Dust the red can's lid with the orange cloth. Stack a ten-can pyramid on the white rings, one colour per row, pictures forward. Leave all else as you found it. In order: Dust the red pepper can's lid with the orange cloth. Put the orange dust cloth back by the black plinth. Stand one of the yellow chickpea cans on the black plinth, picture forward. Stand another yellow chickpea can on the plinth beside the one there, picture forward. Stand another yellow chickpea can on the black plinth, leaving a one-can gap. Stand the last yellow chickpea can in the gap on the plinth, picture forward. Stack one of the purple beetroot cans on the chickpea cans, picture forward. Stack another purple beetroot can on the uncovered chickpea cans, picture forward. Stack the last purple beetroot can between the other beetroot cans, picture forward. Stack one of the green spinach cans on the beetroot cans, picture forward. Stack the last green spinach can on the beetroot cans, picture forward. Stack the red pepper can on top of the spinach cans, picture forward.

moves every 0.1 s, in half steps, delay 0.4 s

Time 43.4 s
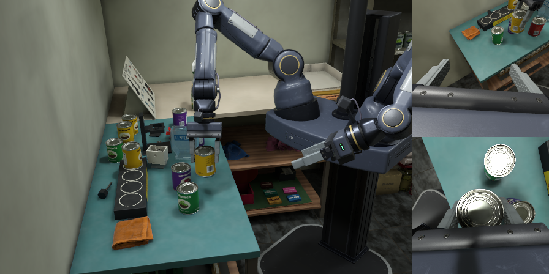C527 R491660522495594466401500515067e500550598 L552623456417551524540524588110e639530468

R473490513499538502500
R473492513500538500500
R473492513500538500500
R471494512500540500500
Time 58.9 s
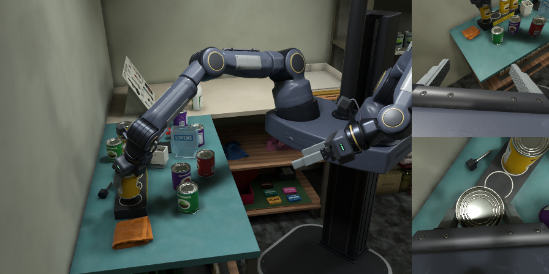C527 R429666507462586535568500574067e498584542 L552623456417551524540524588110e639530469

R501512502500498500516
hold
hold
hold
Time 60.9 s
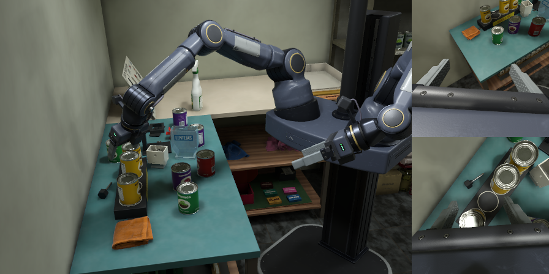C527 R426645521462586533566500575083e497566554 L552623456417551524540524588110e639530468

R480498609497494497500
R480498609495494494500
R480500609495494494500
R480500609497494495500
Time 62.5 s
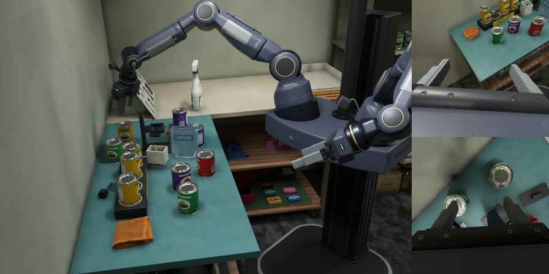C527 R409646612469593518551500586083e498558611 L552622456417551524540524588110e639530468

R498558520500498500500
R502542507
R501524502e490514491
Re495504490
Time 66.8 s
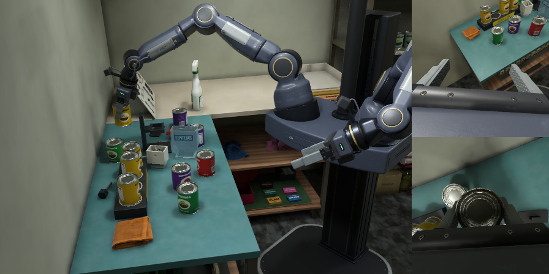C527 R408650605466594504510499600067e498562618 L552623456417551524540524588110e639530468

R522484419499462502500e496494484
R522482419500460500500e494498486
R524484419500460500500
R521484421498462499500
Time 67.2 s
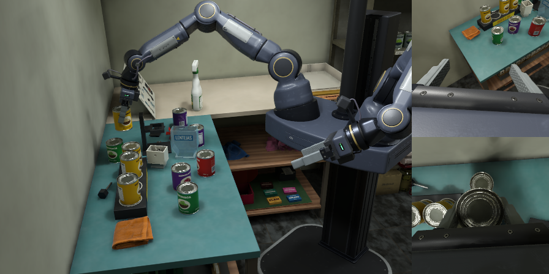C527 R412647588467594494481500598067e499560617 L552622456417551524540524588110e639530468

R524484419498460499500
R523482421500460500500
R523482421500462500500
R522482417500460500500
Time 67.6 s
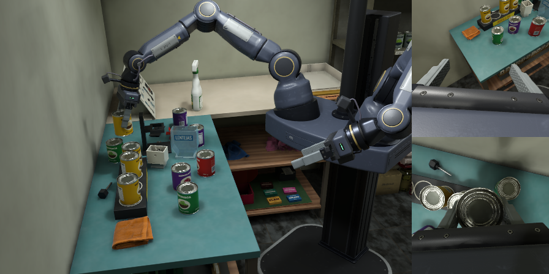C527 R416645571470594485454500589067e498559614 L552622456417551524540524588110e639529468

R523486421500460500500
R526488414499462502500
R526490405498466501500
R528500406500470500500
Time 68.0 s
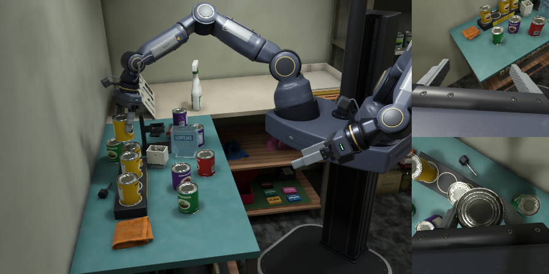C527 R420642554476594476430500572067e495561610 L552623456417551524540524588110e639530468

R522516417500480500500
R516528444500490500500
R510530472
R505520491
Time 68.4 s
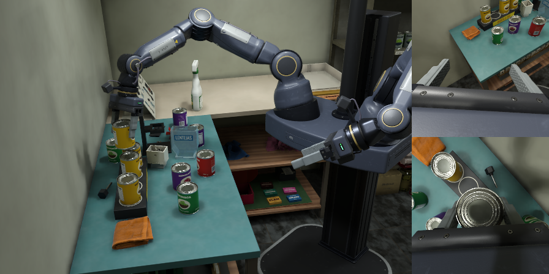C527 R425640536483594471414500550067e492565604 L552622456417551524540524588110e639529468

R502508499
hold
hold
hold
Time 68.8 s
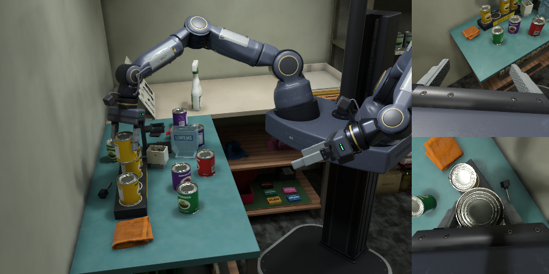C527 R428646523486594469409500541067e488570596 L552623456417551524540524588110e639529468

R503508503
R503524503
R503544503
R502556501
R502566501
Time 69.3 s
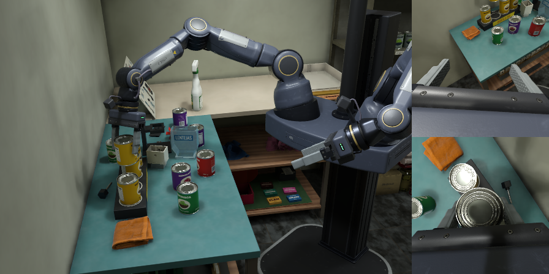C527 R428648522486594469409500541067e488571596 L552623456417551524540524588110e639529468

R502564501
R502556501
R504548501
R502532501
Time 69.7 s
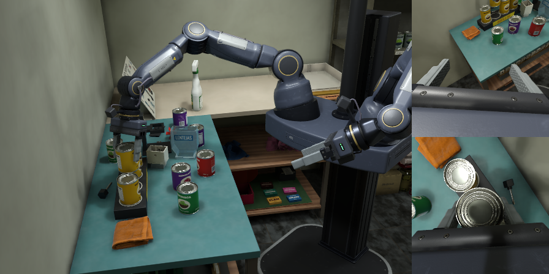C527 R428657523486594469409500541067e486575595 L552623456417551524540524588110e639529468

R501524502499500502516
R502512501
hold
hold
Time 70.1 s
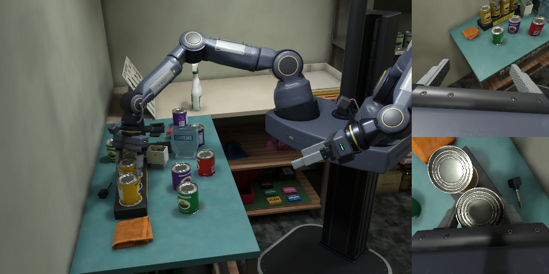C527 R428670522486594469409500541067e484583594 L552623456417551524540524588110e639529468

R502496501
R501484502
R501466502
R502442501
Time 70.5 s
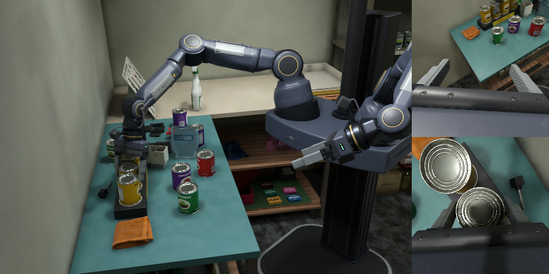C527 R428673522486594469409500541083e484585594 L552622456417551524540524588110e639529468

R502422501e512454501
R505414504
R509418511501500498500
R520438531
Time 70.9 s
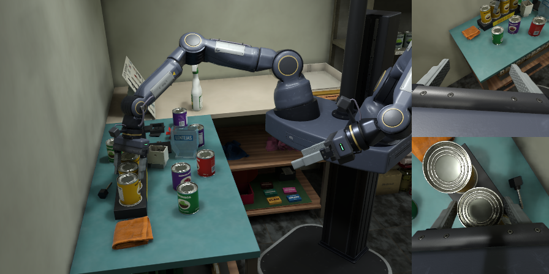C527 R428670523486594469409500541083e484583594 L552623456417551524540524588110e639530468

R532460555502502499500
R545480580504504499500
R553492595505504497500
R559500603506506495500
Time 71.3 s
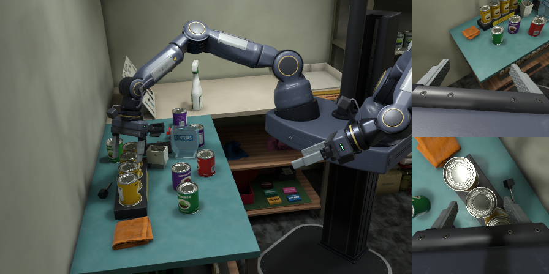C527 R429654524486594469409500541083e487573596 L552623456417551524540524588110e639530468

R561500606507508496500
R561500606507508496500
R559498603508506494500
R559498603508506494500
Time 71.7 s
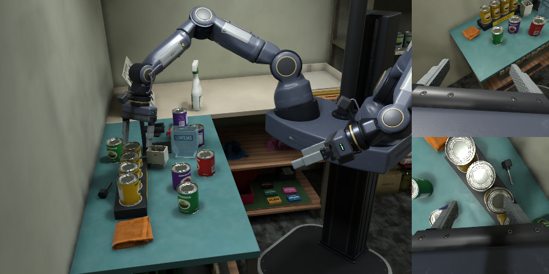C527 R437648538486595472410500543083e494562608 L552623456417551524541524588110e639530468

R557500602507506496500
R556500606507508496500
R550498607508508494500
R544498613508508494500
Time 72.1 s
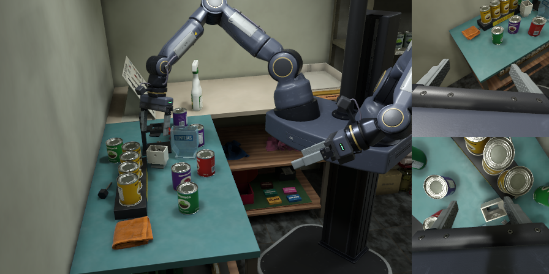C527 R449649560487597477412500548083e506552620 L552623456417551524541524588110e639530468

R537500615508506494500
R529500613507506496500
R520500614507508496500
R511498618508508494500
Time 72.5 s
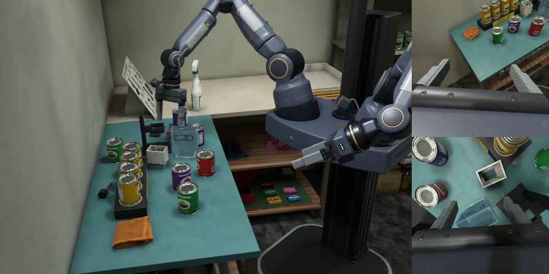C527 R460649582489598483415500553083e518544628 L552623456417551524541524588110e639530468

R505498616508506494500
R498500618508506494500
R493500617507508496500
R490498618507508496500
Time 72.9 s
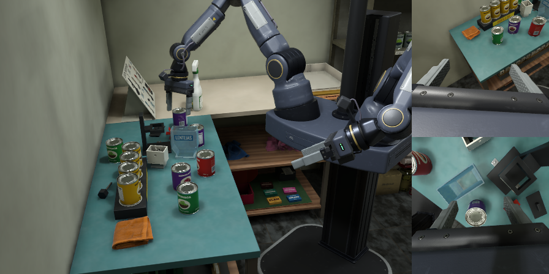C527 R466649606492599489418500557083e528540632 L552623456417551524540524588110e639530468

R489498616508508494500
R489500614506506495500
R489504609505504497500
R492518589505504497500
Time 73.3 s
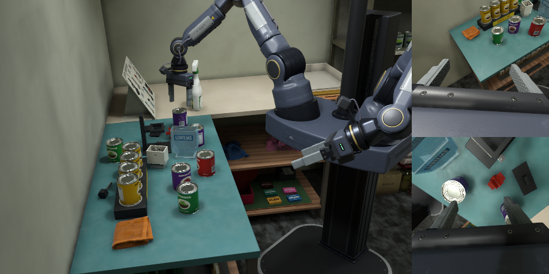C527 R466649631496600494421500561083e531543638 L552623456417551524540524588110e639530468

R495536565
R497556537
R499568518
R501558504
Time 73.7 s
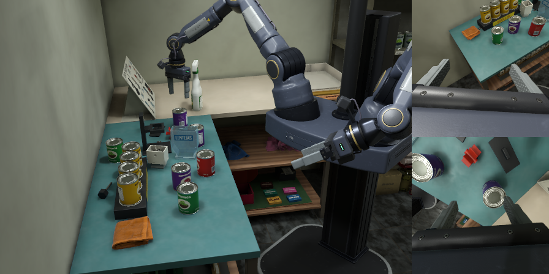C527 R463649655499600498424500565083e530550644 L552623456417551524540524588110e639530468

R500536500
R502518499
hold
hold
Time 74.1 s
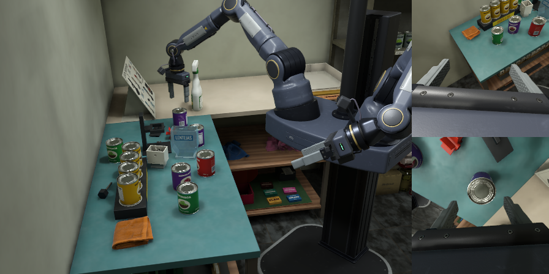C527 R462660664500600499424501566083e526559649 L552622456417551524540524588110e639530468

hold
R502508499
R501520498
R501536498
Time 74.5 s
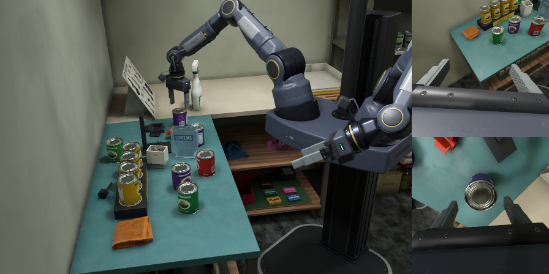C527 R462666664500600500424500565083e525562651 L552622456417551524540524588110e639530468

R500548500
R500552500
R501550498
R502538499
R502524501
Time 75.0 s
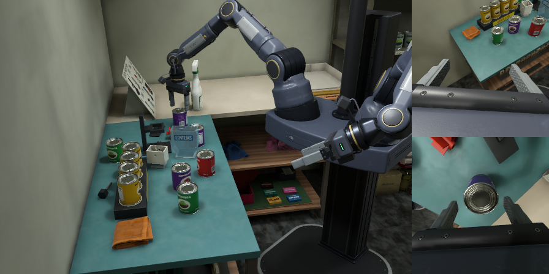C527 R462670664500600500425500566083e524565651 L552622456417551524540524588110e639530468

R502512501
hold
hold
R502496499500502500460
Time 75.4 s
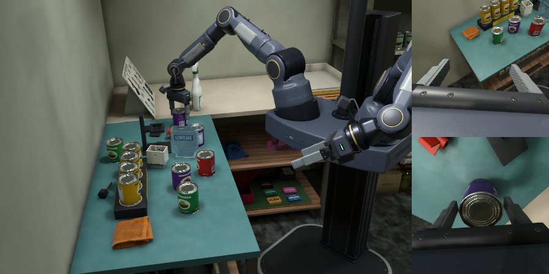C527 R462680664500600500424500565083e521572653 L552622456417551524540524588110e639530468

R502496499500502500460
R502498499500500500460
hold
R502498501500500500460
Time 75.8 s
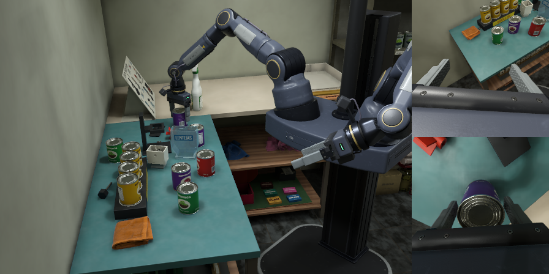C527 R462682664500600500424500566083e521573653 L552622456417551524540524588110e639530468

R502498501500500500490
R502496501500500500490
R502484501500500500490
R502466501
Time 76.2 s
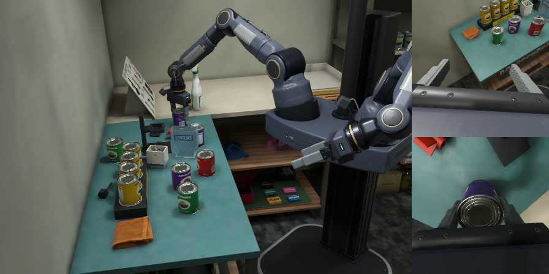C527 R462682664500600500425500566067e521573653 L552622456417551524540524588110e639530468

R502438501e510456486
R502412499
R500394492502508501500
R499388481500516500500
R494398463500526500500
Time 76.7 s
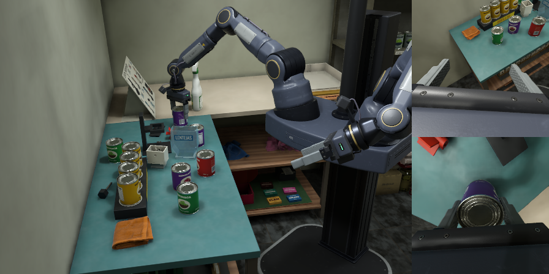C527 R462678664500600500425500566067e521571653 L551622456417551524540524588110e639530468

R492416450500534500500
R489442438500538500500
R490460436500538500500
R490474435500540500500
